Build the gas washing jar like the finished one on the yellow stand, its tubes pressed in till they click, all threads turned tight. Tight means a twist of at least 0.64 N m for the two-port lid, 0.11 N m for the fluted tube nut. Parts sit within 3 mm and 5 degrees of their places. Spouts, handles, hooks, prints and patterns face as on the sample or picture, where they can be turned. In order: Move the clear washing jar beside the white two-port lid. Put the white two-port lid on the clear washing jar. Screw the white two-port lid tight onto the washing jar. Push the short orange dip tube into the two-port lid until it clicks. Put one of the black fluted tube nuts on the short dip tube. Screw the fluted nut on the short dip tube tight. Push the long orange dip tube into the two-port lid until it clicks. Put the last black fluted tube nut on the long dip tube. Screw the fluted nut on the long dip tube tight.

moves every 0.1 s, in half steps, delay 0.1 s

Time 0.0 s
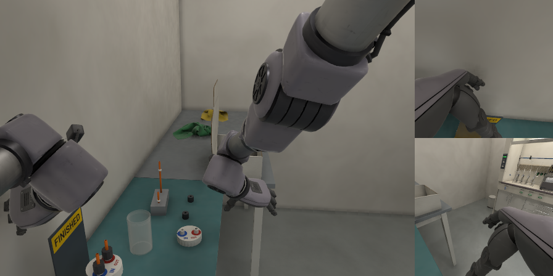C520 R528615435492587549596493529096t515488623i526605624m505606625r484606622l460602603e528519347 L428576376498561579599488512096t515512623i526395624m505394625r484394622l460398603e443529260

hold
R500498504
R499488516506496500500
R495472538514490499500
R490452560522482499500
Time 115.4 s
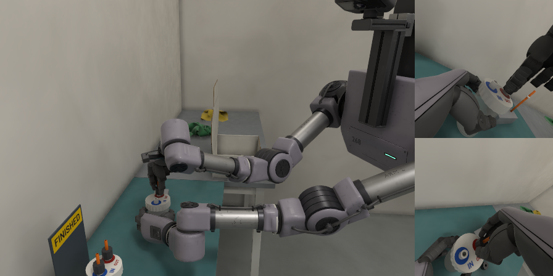C520 R463614453500600499441501581021t514529624i522565625m505565626r488542556l472540551e549597455 L463631448501527596600501499056t515487624i524416625m505415625r486416621l466423609e567600402

R502500502500396500500r500500507l501498506 Li498535491r499510499
R502500502500396500500r500499506l500499505 Li498535491r499509499
R502500502500396502500t501500500 Li498535492r499509499
R504500502500394500500r500499502l500500502 Li498535492r499509499
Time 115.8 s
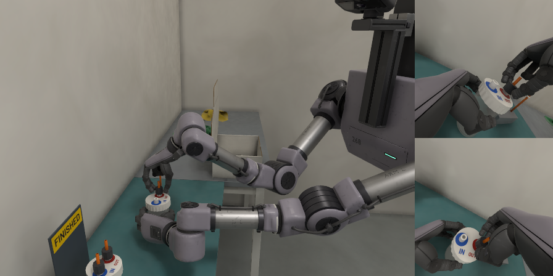C520 R463614454501600500402501519027t514526624i522568626m505568626r489541563l473537557e554608460 L463631448500527596600501499056t515487624i524416625m505415625r486416622l466423609e567600402

R502500502500396500500r500500501 Li498535492r499509499
R500500502500394500500r500500501 Li498535491r499509499
R502500502500394498500 Li498535492r499509499
R502500502498394498500 Li498535492r499509499
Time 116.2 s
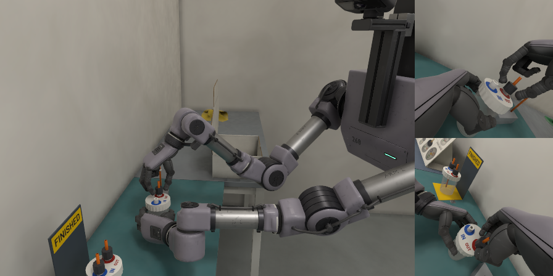C520 R463614454499600501416500445027t515526624i522568626m505568626r489540566l473537559e549610474 L463631448500527596600501499056t515487624i524416625m505415625r486416621l466423609e567600402

R502500502498394498500 Li498535492r499509499
R502500504500396498500 Li498535492r499509499
R500500502500396498500 Li498535492r499509499
R502500502498410498500 Li498535491r499509499
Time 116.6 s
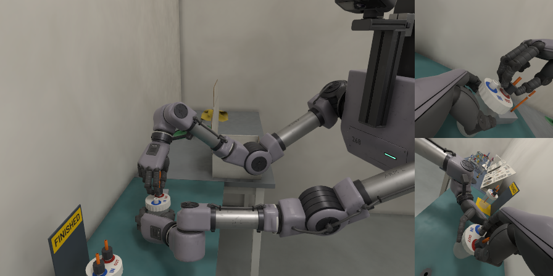C520 R463614454499600501478501403027t515526624i522568626m505568626r489540566l473537559e538600484 L463631448500527596600501499056t515487624i524416626m505415625r486416621l466423609e567600402

R502498502498452498500 Li498535491r499509499
Li498535492r499509499
Li498535492r499509499
R502502500 Li498535492r499509499
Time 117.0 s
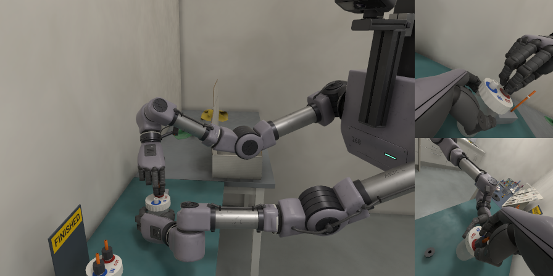C520 R463613454500600500519500402027t515526624i522568626m505568626r489540566l473537559e531588484 L463631448500527596600501499056t515487624i524416625m505415625r486416621l466423609e567600403

Rt500503500i500496500m500496500 Li498535492r499509499
Rt500505500i499494500m500494500 Li498535492r499509499
Rt500505500i499494500m500494500 Li498535492r499509499
R502500500500502500500t500505500i499494500m500494500 Li498535492r499509500
R502500500500508500500t500499500i500498500m500494500 Li498535492r499509500
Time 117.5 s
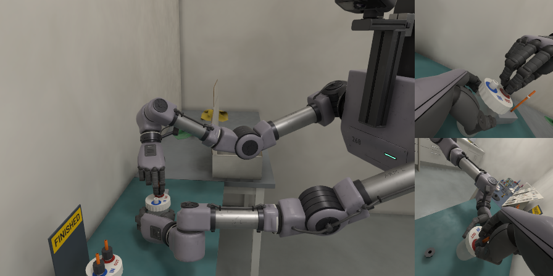C520 R463613454500600500518500402018t515529625i522563626m505563626r489540566l473537559e531588484 L463631448500527596600501499056t515487624i524416626m505415625r486416621l466423609e567600402

R502502500500520500500t500505499i500496499m500497499 Li498535492r499509499
R502502500500540500500t501512497i500494498m500496497r500500498l500501498 Li498535491r499509499
R502502502502572500500t501515495i499493497m500495496r500500497l500500497 Li498535491r499509499
R502502500500598500500t502513496r500500497 Li498535492r499509499
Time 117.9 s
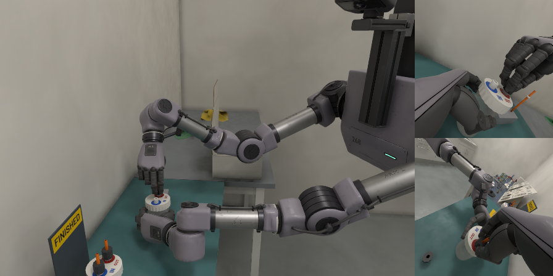C520 R463613454500600500503500400016t515530625i522562626m505561626r489540566l473538559e534593485 L463631448500527596600501499056t515487624i524416625m505415625r486416621l466423609e567600403

R504502498500606500500t502513496m500493497r500500497l500500498 Li498535492r499509499
R502502498500608500500t502515495i499491497r500500497l500500498 Li498535491r499509499
R502500498500608500500t503516495m500492497r500500497l500500498 Li498535491r499509499
R502500498500608500500r500500497l500500498 Li498535491r499509499
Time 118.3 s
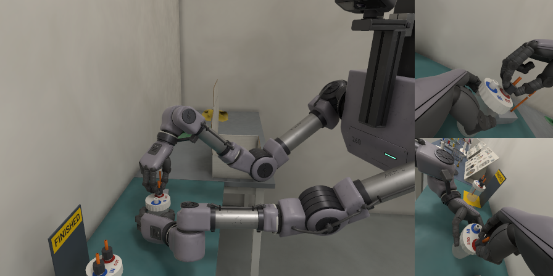C520 R463614454500600500434500425015t515531624i522562625m505561625r489540561l473538555e545608479 L463631448500527596600501499056t515487624i524416625m505415625r486416621l466423609e567600402

R502502498500610500500r500501497l500501498 Li498535492r499509499
R502502498502608500500l500501498 Li498535492r499509499
R502502498502608498500 Li498535492r499509499
R500500498502606498500r500501498l500501498 Li498535492r499509499
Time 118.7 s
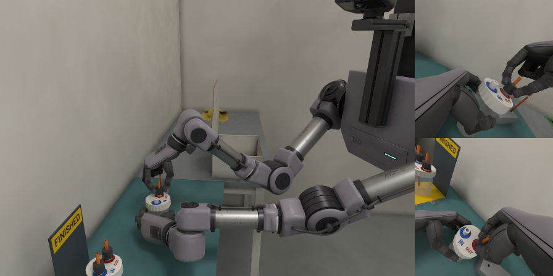C520 R463614454500600499400500495015t515531624i522562625m505560625r488541558l473538553e554610464 L463631448501527596600501499056t515487624i524416625m505415625r486416621l466423609e567600402

R500500498502608498500 Li498535492r499509499
R500502496502608500500 Li498535492r499509499
R500502498502608500500m500493497r500501500l500501500 Li498535492r499509499
R500502498502606498500 Li498535491r499509499
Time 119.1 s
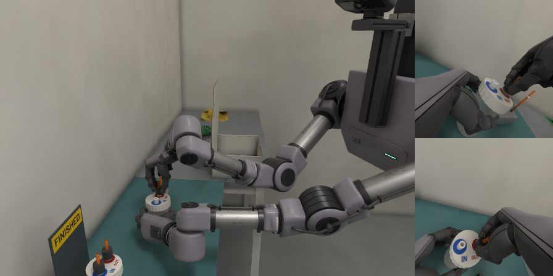C520 R463614454500600499426501567015t515531624i522562625m505560625r488542556l472539551e552602456 L463631448500527596600501499056t516487624i524416626m505415625r486416621l466423609e567600402

R500502498500598498500 Li498535491r499509499
R500500498500590498500 Li498535492r499509499
R504502502500558498500 Li498535492r499509500
R504502502500526498500 Li498535491r499509500
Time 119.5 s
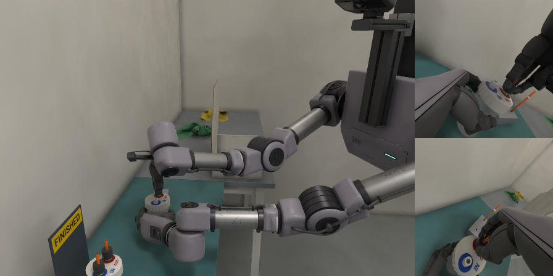C520 R462614453499600500488500599015t515531624i522562625m505561625r488543556l472540551e541583455 L463631448500527596600500500056t516486624i524416625m505415625r486417621l466423609e567600402

Li498535491r499509499
Li498535492r499509499
Rt502514496i499492498m500494498 Li498535492r499509499
R502500500500498498500t501506498i500497499m500497499 Li498535492r499509499
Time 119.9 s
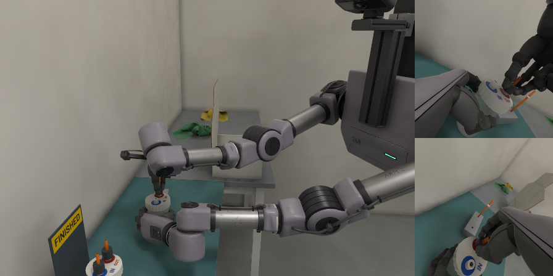C520 R463614454499600500499500600015t515531624i522562625m505561625r488543556l472540551e539577455 L463631448500527596600501499056t516487624i524416625m505415625r486417622l466423609e567600402

R502500500500494500500t500499500i500500499m500501500 Li498535491r499509499
R502502500500474500500i500501500 Li498535491r499509499
R502502498500450500500 Lt505442473i498535492r499509499
R504502498500426500500t500499500i500501500m500501500 Li498535492r499509499
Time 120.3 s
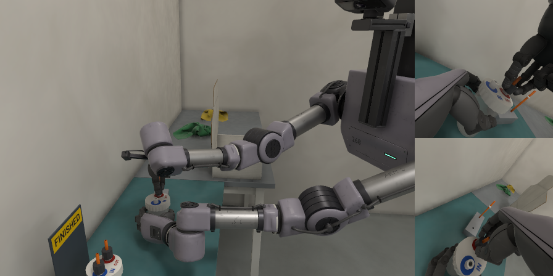C520 R463614454500600500491500600018t515530624i522563625m505562625r488543556l472540551e541581455 L463631448500527596600501499056t516487624i524416625m505415625r486417621l466423609e567600402

R504502500500406500500t500498500i500502500m500502500 Li498535492r499509499
R504502502500396500500t500495500i500504500m500504500 Li498535491r499509499
R504502500500396500500t500497500m500504499 Li498535492r499509499
R502500500500396500500r500499503l500499503 Li498535492r499509499
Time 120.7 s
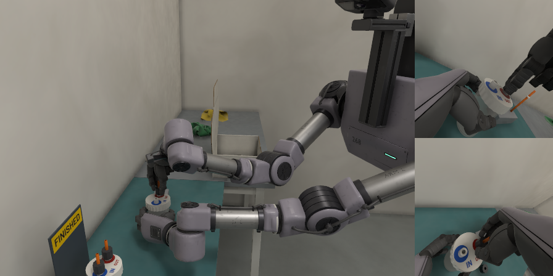C520 R463614454500600499434501575023t515527624i522566625m505565626r488543556l472540551e550599455 L463631448500527596600500499056t515487624i524416625m505415625r486416621l466423609e567600402

R502500502500398500500m500502500r500498506l500499504 Li498535492r499509499
R502500502500394500500r500498507l500499504 Li498535491r499509499
R504500502500396500500r500499505l500499504 Li498535492r499509499
R502500502500396500500r500500504l500499504 Li498535492r499509499
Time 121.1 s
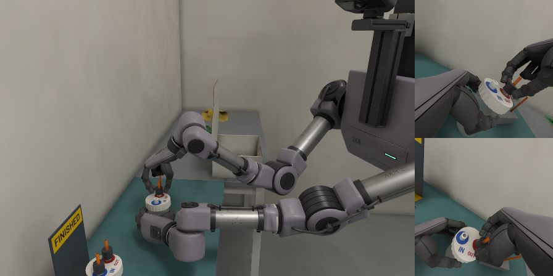C520 R463614454501600500400501509027t515526624i522568626m505568625r489541562l473539555e554609462 L463631448501527596600500499056t515487624i524416625m505415625r486416621l466423609e567600403

R502500502500396500500l500499503 Li498535492r499509499
R502500502500396500500 Lt506442473i498535491r499509500
R502500502500396498500 Li498535492r499509500
R500500502498396498500l500500501 Li498535492r499509499
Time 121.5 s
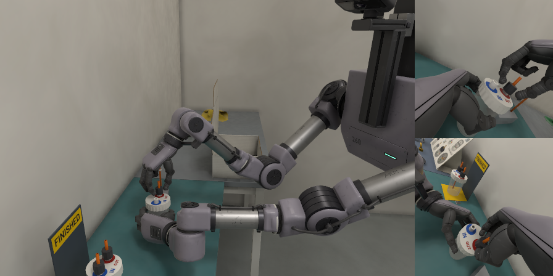C520 R463614454500600501422500437027t515526624i522568626m505568625r489540566l473538559e547609476 L463631448500527596600500499056t515487624i524416625m505415625r486416621l466423609e567600403

R500500502498396498500 Li498535492r499509499
R502500504500396498500 Li498535492r499509499
R502500502500398498500 Li498535492r499509499
R502498502498428498500 Li498535491r499509499
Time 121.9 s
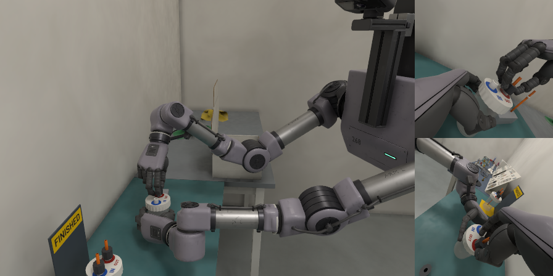C520 R463614454499600501487501401027t515526624i522568626m505568625r489541566l473538560e536598485 L463631448500527596600500500056t515487624i524416626m505415625r486416621l466423609e567600403

R502498502498470498500 Li498535492r499509499
R504502502 Li498535492r499509499
Li498535492r499509499
Ri500498500m500499500 Li498535491r499509499
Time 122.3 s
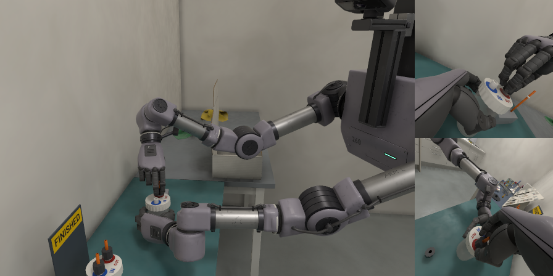C520 R463614454500600500519500402027t515526624i522568626m505568625r489541566l473538560e531588484 L463631448500527596600500499056t515487624i524416626m505415625r486416621l466423609e567600403

Rt500504500i500495500m500496500 Li498535491r499509499
Ri499494500m500495500 Li498535492r499509500
R500502500500502500500t500504500i499494500m500495500 Li498535492r499509500
R502502500500506500500t500504500i499494500m500495500 Li498535492r499509499
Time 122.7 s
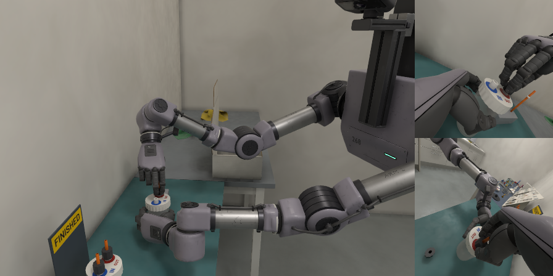C520 R463614454500600500519500402021t515528624i522564626m505565625r489541566l473538560e531588484 L463631448500527596600500499056t515487624i524416625m505415625r486416621l466423609e567600403

R502502500500514500500t500499500i500499499m500495500 Li498535491r499509499
R502502500500526500500m500495500 Li498535491r499509499
R502502502502554500500t501509498i499493498m500497498l500500499 Li498535492r499509499
R502502502502584500500t502519495i499488497m500493496r500500497l500500497 Lt507442473i498535492r499509499
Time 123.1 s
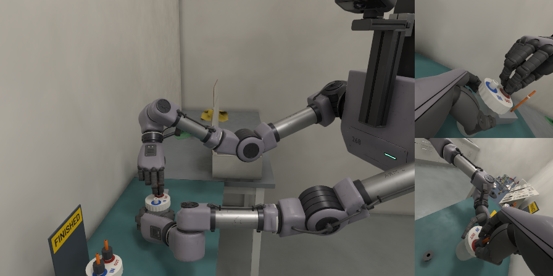C520 R463614454500600500508500400018t515528624i522562625m505561626r489541566l473538560e533591485 L463631448500527596600500499056t515487624i524416625m505415625r486416622l466423609e567600403

R504504500500602500500t503526491i499484495m500488494 Li498535492r499509499
R504502498498602500500t503526490i499483494m500487494r500500497l500500497 Li498535491r499509499
R502502500500604500500m500488494r500500497l500500498 Li498535491r499509499
R502504500500606500500l500500498 Li498535492r499509499
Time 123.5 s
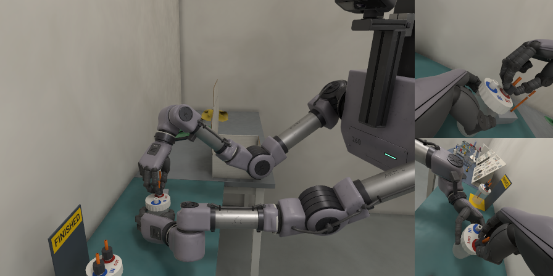C520 R463614454500600500445500417014t514531624i522561626m505560625r489541563l473538557e543606482 L463631448500527596600501499056t515487624i524416625m505415625r486416621l466423609e567600402

R502502498500602500500r500500497l500500498 Li498535492r499509500
R502502498502604498500 Li498535492r499509500
R502504498502602498500r500501497l500501498 Li498535491r499509499
R502504498502602500500 Li498535491r499509499
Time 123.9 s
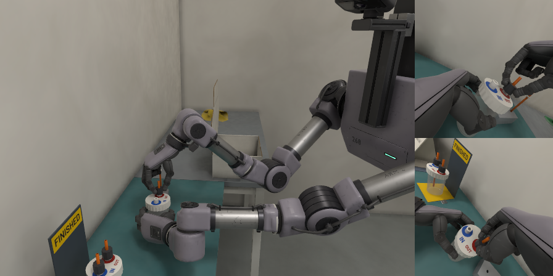C520 R463614454500600499402500479014t514531624i522561626m505560625r489541559l473538554e552610467 L463631448500527596600501499056t515486624i524416626m505415625r486416622l466423609e567600402

R502502498502586500500 Li498535492r499509499
R502502498502564500500t504525490m500489495r500501498l500501498 Li498535492r499509499
R502504498502552498500t504523491i499484494 Li498535491r499509499
R502502498502550498500t504517494i499488496m500493497r500501499 Li498535492r499509499
